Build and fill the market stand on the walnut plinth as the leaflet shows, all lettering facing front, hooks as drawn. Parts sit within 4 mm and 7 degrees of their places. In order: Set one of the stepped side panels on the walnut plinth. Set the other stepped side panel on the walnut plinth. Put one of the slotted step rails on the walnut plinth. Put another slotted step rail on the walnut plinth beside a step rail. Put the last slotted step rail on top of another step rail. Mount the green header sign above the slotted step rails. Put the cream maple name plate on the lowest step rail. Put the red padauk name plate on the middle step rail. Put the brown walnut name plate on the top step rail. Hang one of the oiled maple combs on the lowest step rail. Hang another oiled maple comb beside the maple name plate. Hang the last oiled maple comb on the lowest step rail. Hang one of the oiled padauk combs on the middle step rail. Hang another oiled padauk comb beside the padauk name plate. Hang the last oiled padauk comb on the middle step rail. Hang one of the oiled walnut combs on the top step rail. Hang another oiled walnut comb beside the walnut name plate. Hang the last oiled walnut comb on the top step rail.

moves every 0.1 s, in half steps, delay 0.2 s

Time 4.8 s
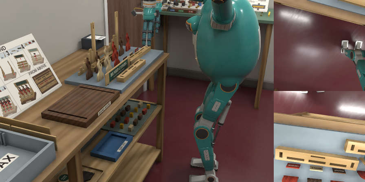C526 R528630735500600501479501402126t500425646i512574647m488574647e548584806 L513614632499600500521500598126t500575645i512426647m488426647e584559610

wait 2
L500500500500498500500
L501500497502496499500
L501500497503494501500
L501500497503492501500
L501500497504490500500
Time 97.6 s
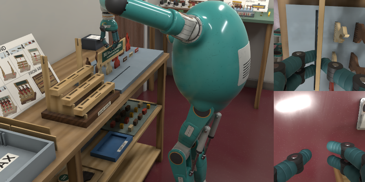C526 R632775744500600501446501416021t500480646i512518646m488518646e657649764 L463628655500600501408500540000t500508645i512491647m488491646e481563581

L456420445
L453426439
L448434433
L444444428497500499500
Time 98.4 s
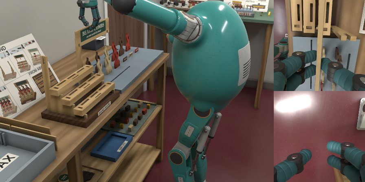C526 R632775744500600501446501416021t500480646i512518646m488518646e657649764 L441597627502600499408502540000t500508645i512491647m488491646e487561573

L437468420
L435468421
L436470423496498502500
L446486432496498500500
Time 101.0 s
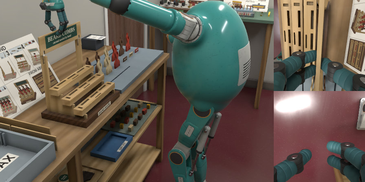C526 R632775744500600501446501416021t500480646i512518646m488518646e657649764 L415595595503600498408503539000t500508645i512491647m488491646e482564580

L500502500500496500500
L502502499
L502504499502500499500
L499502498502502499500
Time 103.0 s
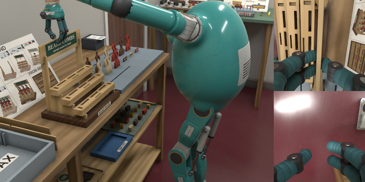C526 R632775744500600501446501416021t500480646i512518646m488518646e657649764 L415604594502600499408502539000t500508645i512491647m488491646e483566576

hold
L501502502
hold
L498504501
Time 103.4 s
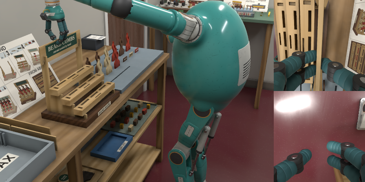C526 R632775744500600501446501416021t500480646i512518646m488518646e657649764 L415605594502600499408502539000t500508645i512491647m488491646e483566575

L497504499
L499504498502500499500
L499504498
L498502496
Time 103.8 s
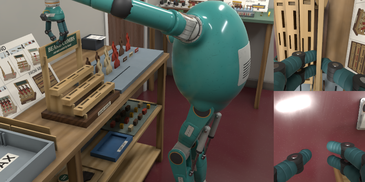C526 R632775744500600501446501416021t500480646i512518646m488518646e657649764 L415605594502600500408502539000t500508645i512491647m488491646e483566575

L499502498502500499500
L500504500
hold
hold
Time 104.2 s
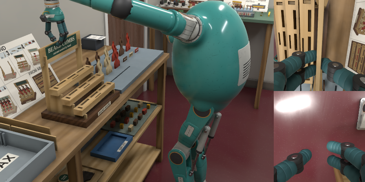C526 R632775744500600501446501416021t500480646i512518646m488518646e657649764 L415606593502600501408502539000t500508645i512491647m488491646e483567575

hold
L500508500
L501516502t500484492i500515494m500514494
L501514502t500494498i500505498m500505498
Lt500501500i500499500m500499500
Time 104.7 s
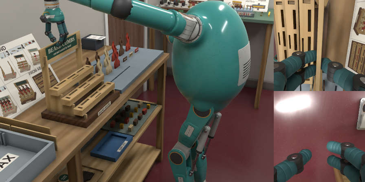C526 R632775744500600501446501416021t500480646i512518646m488518646e657649764 L415608594502600501408502539000t500508645i512491647m488491646e483567574

Lt500502500i500498500m500498500
Lt500503500i500497500m500497500
Lt500504500i500496500m500496500
Lt500507500i500494500m500493500
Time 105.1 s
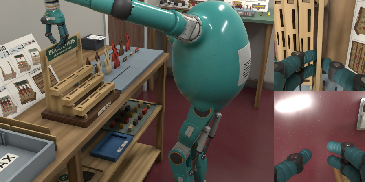C526 R632775744500600501446501416021t500480646i512518646m488518646e657649764 L415609594502600501408502539005t500510646i512489647m488489646e483567574

Li500496499m500496500
hold
hold
L500496500
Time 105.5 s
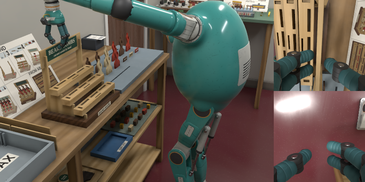C526 R632775744500600501446501416021t500480646i512518646m488518646e657649764 L415609594502600501408502539017t500517646i512484646m488483646e483567574

L500480500i500500501
L502464504t500499499i500499500
L517454525500502500500t500495499i500502500m500502500
L538452549t500499500i500501500m500501500
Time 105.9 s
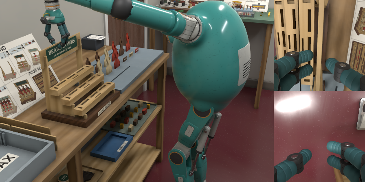C526 R632775744500600501446501416021t500480646i512518646m488518646e657649764 L415606594502600501408502539018t500518646i512483647m488483646e483566575

L553456567498502501500t500498499i500502499m500501499
L560464577501504502500t500502500i500501500m500500501
L562474583
L565482584500502500500i500500501m500500501
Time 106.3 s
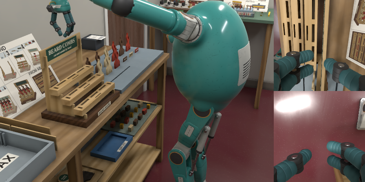C526 R632775744500600501446501416021t500480646i512518646m488518646e657649764 L424596605501600500409501541013t500515645i512485646m488485646e486563574

L566494585500504500500e504484505
L564504586502504499500
L563514584502504499500
L562526583502504499500
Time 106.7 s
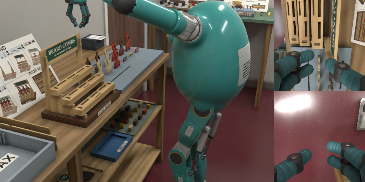C526 R632775744500600501446501416021t500480646i512518646m488518646e657649764 L438593624500600500410500543015t500517645i512485647m488484647e487560574

L560536581502504499500
L559544580
L557550576503502501500e489492526
L557552574503504501500
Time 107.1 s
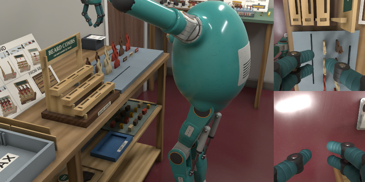C526 R632775744500600501446501416021t500480646i512518646m488518646e657649764 L451599642500600500411500546015t500517645i512485647m488484647e484560578

L557554574
L555554575500504500500
L553554576
L555554577503504501500e481494560
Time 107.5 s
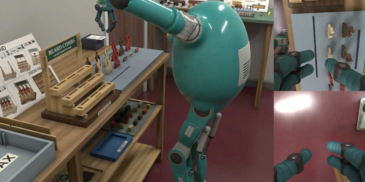C526 R632775744500600501446501416021t500480646i512518646m488518646e657649764 L464611658499600501412499548015t500517645i512485647m488484647e481559587

L557554574
L556554572503502501500
L555556575502504499500
L555554575500504500500
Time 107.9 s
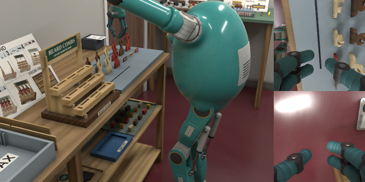C526 R632775744500600501446501416021t500480646i512518646m488518646e657649764 L476623675498600501413498550015t500517645i512485647m488484647e477558602

L555554575501504502500e494506591
L555554575e499508591
L555552575503502501500e503514592
L556556572503504501500e507522595
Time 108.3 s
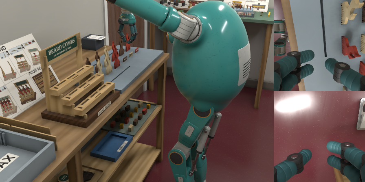C526 R632775745499600501446501416021t500480646i512518646m488518646e657649764 L489635692497600501415497552015t500517645i512485647m488484647e475560622

L555552575e513522594
L554556573500502500500e517528595
L552554569500504500500
L544550560503504501500
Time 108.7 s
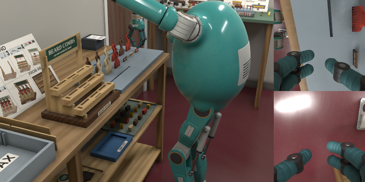C526 R632775744500600501446501416021t500480646i512518646m488518646e657649764 L501647708497600502416497554015t500517645i512485647m488484647e478565644

L530546542
L515536522
L508520508
hold
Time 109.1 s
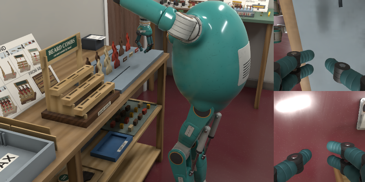C526 R632775744500600501446501416021t500480646i512518646m488518646e657649764 L509658719497600502417496555015t500517645i512485647m488484647e482572656

hold
hold
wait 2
L501498497
hold
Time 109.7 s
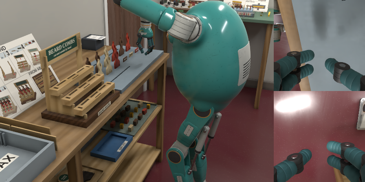C526 R632775744500600501446501416021t500480646i512518646m488518646e657649764 L510659720497600503417496555015t500517645i512485647m488484647e482572656

hold
hold
B501498501
B503493505
B507487510
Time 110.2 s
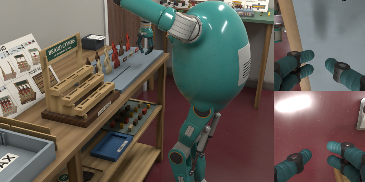C526 R632775745500600501446501416021t500480646i512518646m488518646e657649765 L510659719497600503417496555015t500517645i512485647m488484647e482572656

B511480514
B514475518
B516471522
B517468524
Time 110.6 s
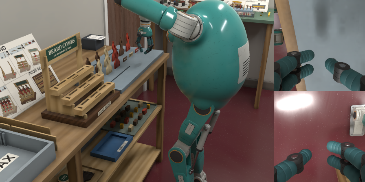C526 R629775755500600501450501414021t500480646i512518646m488518646e654649776 L508659725497600503415496552015t500517645i512485647m488484647e482572661

B518467525
B518468524
B516470523
B514473520
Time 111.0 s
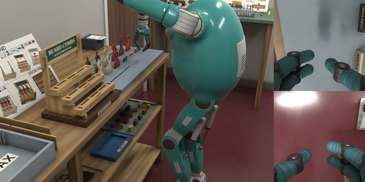C526 R623775775499600501456501410021t500480646i512518646m488518646e646649798 L505659736497600502411496545015t500517645i512485647m488484647e484572670

L501500497 B512477517
B509483512
B506490508
hold
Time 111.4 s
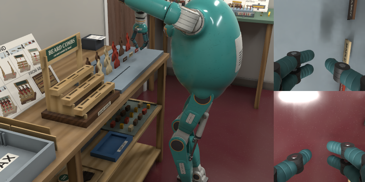C526 R618775789499600501461501408021t500480646i512518646m488518646e639649812 L502659744496600502409496541015t500517645i512485647m488484647e484572676

hold
hold
hold
hold
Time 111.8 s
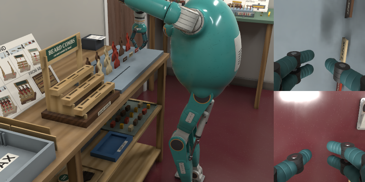C526 R617775789499600501462501408021t500480646i512518646m488518646e639649813 L501659743496600502408496540015t500517645i512485647m488484647e484572677

hold
hold
L498500501
L487498505
L472500511
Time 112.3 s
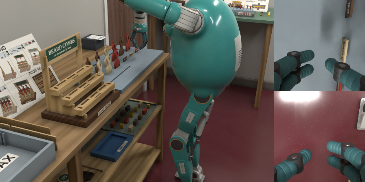C526 R617775790499600501462501408021t500480646i512518646m488518646e639649814 L501659744496600502408496540015t500517645i512485647m488484647e484572677

L457508518
L450514521
L461518516501500502500
L478520509
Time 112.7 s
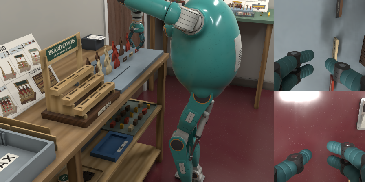C526 R617775790499600501462501408021t500480646i512518646m488518646e639649814 L494660747497600502408496540015t500517645i512485647m488484647e483575678

L489512505
hold
hold
hold
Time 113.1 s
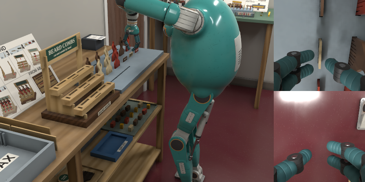C526 R617775790499600501462501408021t500480646i512518646m488518646e639649814 L490663749496600502408495540015t500517645i512485647m488484647e483578679

hold
hold
L500498500
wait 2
L502500499
hold
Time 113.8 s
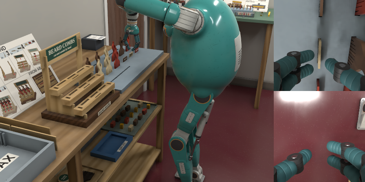C526 R617775790499600501462501408021t500480646i512518646m488518646e639649814 L490663749496600502408495540015t500517645i512485647m488484647e483577678

L500502500
L498516501
L496530500499498498500
L496536500
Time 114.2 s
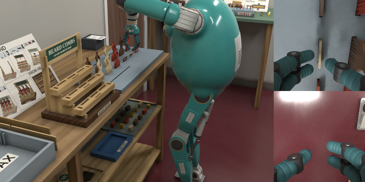C526 R617775790499600501462501408021t500480646i512518646m488518646e639649814 L490664749496600502408495540015t500517645i512485647m488484647e483578679

L498532501500500500500
L500520500
L500506500
hold
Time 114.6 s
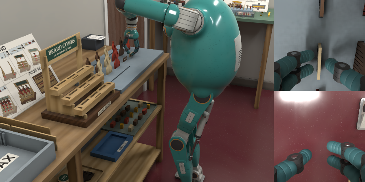C526 R617775790499600501462501408021t500480646i512518646m488518646e639649814 L489671749496600502408496539015t500517645i512485647m488484647e483582680

Lt500497501i500505500m500505500
Lt500496501i500506500m500506500
Lt500495500m500506499
Lt500494500i500506500m500506500
Lt500494500i500506500m500506500
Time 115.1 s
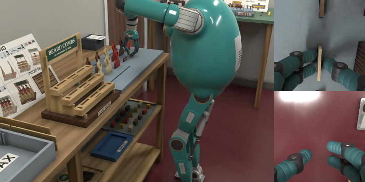C526 R617775790499600501462501408021t500480646i512518646m488518646e639649814 L489671749496600502408496539007t500513646i512490647m488489647e483582680

Lt500495500m500505500
Lt500495498i500504498m500504498
Lt500487492i500511494m500510494
L500502500t500479487i500517491m500516491
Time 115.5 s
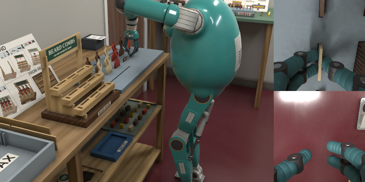C526 R617775790499600501462501408021t500480646i512518646m488518646e639649814 L489671749496600502408496539001t500510647i512492648m488492648e483582680

Lt500478487i500518491m500517491
L500498500i500518491
L500484500
L500470494
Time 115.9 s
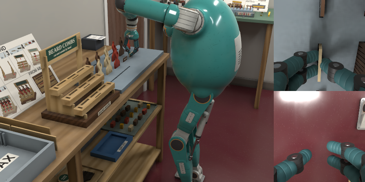C526 R617775790499600501462501408021t500480646i512518646m488518646e639649814 L489671749496600502408496539000t500508645i512493647m488493646e483582680

L503468464
L507472434501500502500
L509474412499500503500
L511474400
